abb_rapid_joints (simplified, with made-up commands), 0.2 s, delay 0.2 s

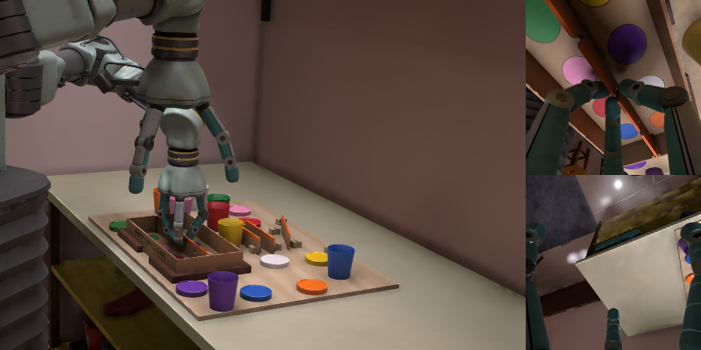R joints 112 4 -87 84 -108 119 131, 449 58 311, 0 0 -100, 0 100 0, 142, tips 0 -82 147, 71 41 147, -71 41 147. L joints 85 110 -105 128 -127 88 47, 208 516 44, 0 1 -100, 59 81 1, 11, tips 0 16 146, 10 -7 146, -11 -7 145. Torso joints 360. Base. Camera 1019 -914 598, -40 88 -25, 91 42 6
T_ROB_R: MoveAbsJ [112.4,4.2,-87.0,84.0,-108.4,119.1,131.4], v10, fine, tool0;
T_ROB_R: g_MoveTo 142.1;
T_ROB_R: Set_thumb [0.0,-81.8,146.7];
T_ROB_R: Set_index [70.7,40.8,146.7];
T_ROB_R: Set_middle [-70.7,40.8,146.7];
T_ROB_L: MoveAbsJ [85.4,109.8,-104.6,127.5,-127.0,88.1,47.4], v10, fine, tool0;
T_ROB_L: g_MoveTo 10.9;
T_ROB_L: Set_thumb [0.0,15.9,146.3];
T_ROB_L: Set_index [9.8,-6.8,145.9];
T_ROB_L: Set_middle [-10.5,-6.8,145.3];
Set_torso [360.4];
Set_base [0.0,0.0,0.0];

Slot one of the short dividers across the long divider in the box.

T_ROB_L: MoveAbsJ [85.4,110.0,-103.9,127.7,-126.8,88.8,47.0], v20, fine, tool0;
T_ROB_L: g_MoveTo 22.4;
T_ROB_L: Set_thumb [0.0,18.5,146.3];
T_ROB_L: Set_index [16.9,-10.2,146.0];
T_ROB_L: Set_middle [-16.5,-9.8,146.3];
Set_base [0.1,0.0,0.0];
